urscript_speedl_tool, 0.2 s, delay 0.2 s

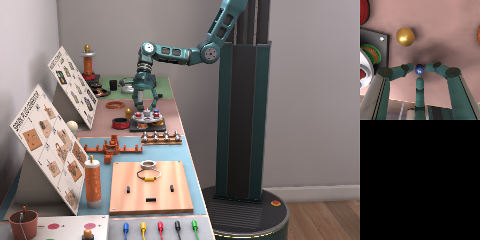R -146 643 2081, 1 100 0, 19 0 98, 32, tips 0 -24 153, 20 12 152, -21 12 152. Base. Camera 1470, 0 31 95, 100 -1 0

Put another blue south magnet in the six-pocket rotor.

speedl(in_tool([0.000, 0.000, 0.000, 0.00, 0.00, 0.00]), a=5)
rq_move(210)
set_thumb([0.000, 0.029, -0.001])
set_index([-0.021, -0.017, -0.001])
set_middle([0.021, -0.017, -0.004])
set_base([0.000, 0.000, 0.00])
